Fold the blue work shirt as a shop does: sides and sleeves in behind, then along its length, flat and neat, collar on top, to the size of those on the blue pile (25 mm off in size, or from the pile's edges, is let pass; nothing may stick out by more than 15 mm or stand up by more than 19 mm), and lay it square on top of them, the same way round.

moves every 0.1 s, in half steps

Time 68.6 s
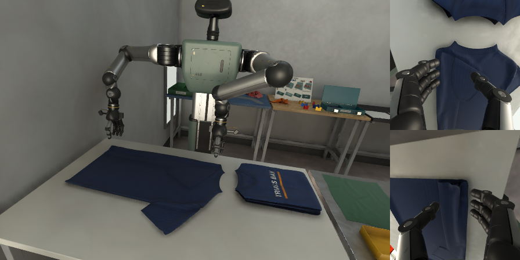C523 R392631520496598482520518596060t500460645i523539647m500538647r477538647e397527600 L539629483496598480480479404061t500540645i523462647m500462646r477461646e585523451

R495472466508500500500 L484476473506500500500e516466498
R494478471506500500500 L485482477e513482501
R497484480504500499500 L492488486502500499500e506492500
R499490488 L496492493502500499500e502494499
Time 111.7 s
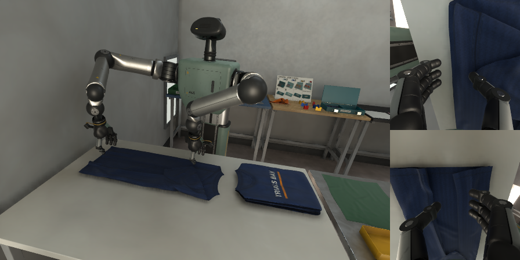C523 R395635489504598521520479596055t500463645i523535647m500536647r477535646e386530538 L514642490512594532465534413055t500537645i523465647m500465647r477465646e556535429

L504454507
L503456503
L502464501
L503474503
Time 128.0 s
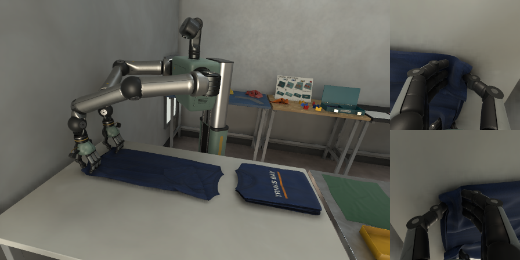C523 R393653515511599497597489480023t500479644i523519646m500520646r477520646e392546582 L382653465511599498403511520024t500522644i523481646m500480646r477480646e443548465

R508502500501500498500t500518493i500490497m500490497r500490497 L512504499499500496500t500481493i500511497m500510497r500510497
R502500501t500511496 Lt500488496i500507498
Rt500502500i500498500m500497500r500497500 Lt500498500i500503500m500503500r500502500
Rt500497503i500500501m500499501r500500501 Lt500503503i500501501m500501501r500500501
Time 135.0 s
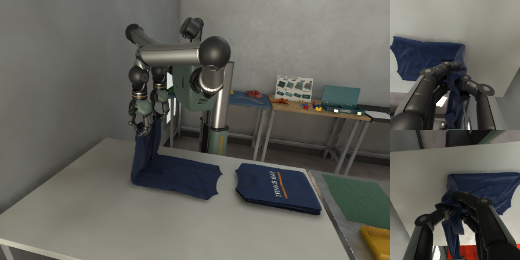C523 R463592499500600500598500480002t500493642i523503644m500513647r477504644e423497557 L453591448500600500402500520001t500505641i523503642m500487648r477498644e520506421

R516494500 L516494500
L506496500
hold
hold
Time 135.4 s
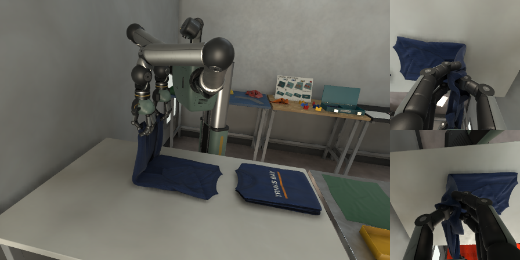C523 R464592498500600500598500480002t500493642i523503644m500513647r477504644e424497556 L455591448500600500402500520001t500505641i523503642m500487648r477498644e522507421

hold
hold
hold
hold
R502500506
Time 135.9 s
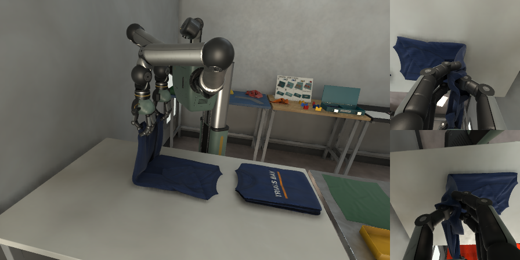C523 R465592498500600500598500480002t500493642i523503644m500513647r477504644e424497556 L455591448501600500402500520001t500505641i523503642m500487648r477498644e522507421

hold
R501498504
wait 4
L499498502
R497498505 L495498505 B500500501
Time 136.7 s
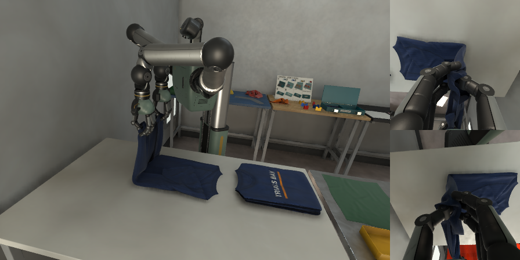C523 R465592498500600500598500480002t500493642i523502644m500513647r477504644e424497557 L455591448501600500402500520001t500505641i523503642m500487648r477498644e522507421

R496498507500502500500 L493498506 B499501503
R494498508 L489498507499502502500 B498501505
R492500508500502500500 L488496509 B498502507
R491500511500504500500 L485496512500502500500 B498502508
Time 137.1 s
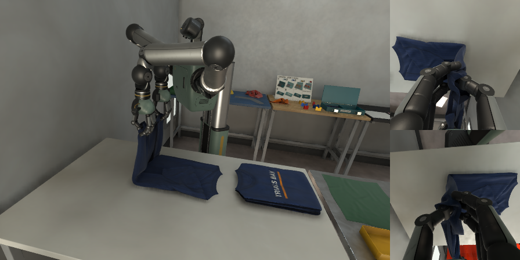C523 R465592499500600500598500480002t500493642i523502644m500513647r477504644e423497556 L455591448500600500402500520001t500505641i523503642m500487648r477498644e522506421

R487498512500504500500 L478498512500504500500 B497502509
R483498513500504500500 L475498513500506500500 B497503510
R481498515501506502500 L474496518500504500500 B497503512
R479498516501506502500 L471498516500504500500 B496503513
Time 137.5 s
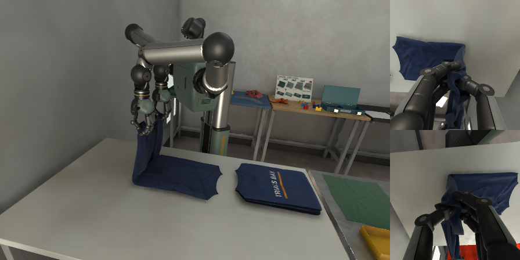C523 R464592499500600501598500480002t500493642i523502644m500513647r477504644e423497555 L454591448500600500402500520001t500505641i523503642m500487648r477498644e522503422

R478498516498506501500 L470498519500506500500 B495504515
R476498519498506501500 L467496522501506502500 B495504516
R476498519500506500500 L464498520501506502500 B495504517
R472498520500508500500 L458498522500508500500 B495505518
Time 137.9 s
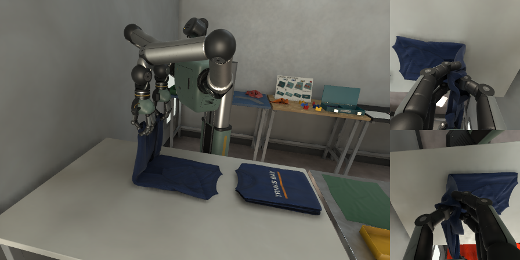C523 R464592499500600500598500480002t500493642i523502644m500513647r477504644e421497555 L455591448500600500402500520001t500505641i523503642m500487648r477498644e523501424

R470498521500508500500 L459498524500508500500 B495505518
R469500523500508500500 L455498525500508500500e451484519 B494505520
R469498523500508500500 L455498525498508501500 B494505521
R468498525500508500500 L454496527499508502500 B493506522
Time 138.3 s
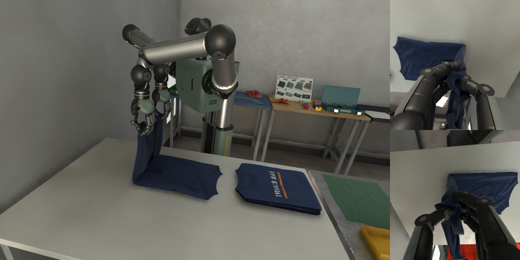C523 R464592499500600500598500480002t500493642i523502644m500513647r477504644e420498554 L454591448500600500402501520001t500505641i523503642m500487648r477498644e523498428

R467498524501508502500 L452496528501508502500 B493506522
R465498524501510502500 L449498526500510500500 B493506523
R463498525500510500500e478498533 L447498527500510500500 B493506523
R461498525500510500500 L444498530500508500500 B493506524
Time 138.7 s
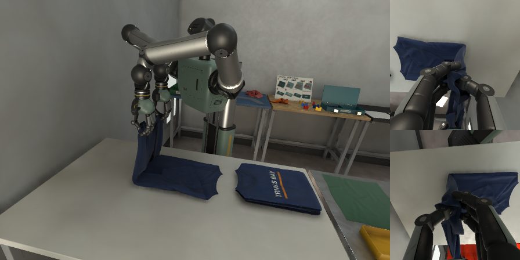C523 R464592498500600500598500480002t500493642i523502644m500513647r477504644e419498552 L455591448501600500402500520001t500505641i523503642m500487648r477498644e525497431

R462498527500510500500 L446498531501508502500 B493506524
R464498527500510500500 L448498531501510502500 B493506525
R464498527500510500500 L446498529500510500500 B492506525
R464498527500510500500 L446498529500510500500 B493506524
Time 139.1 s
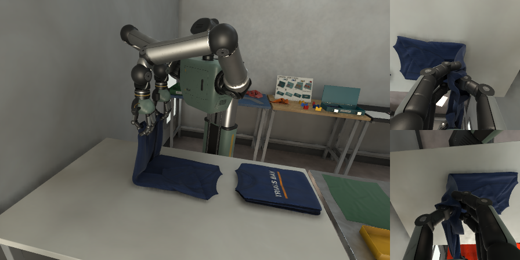C523 R465592499500600500598500480002t500493642i523502644m500513647r477504644e418499552 L455591448501600500402500520001t500505641i523503642m500487648r477498644e526496436

R462498527501510502500 L444498530498510501500 B493506524
R461498525501510502500 L445496527499510502500 B493506524
R463498525500510500500 L448498529501510502500e448500531 B492506524
R466498526500510500500 L450498528500508500500 B493506524
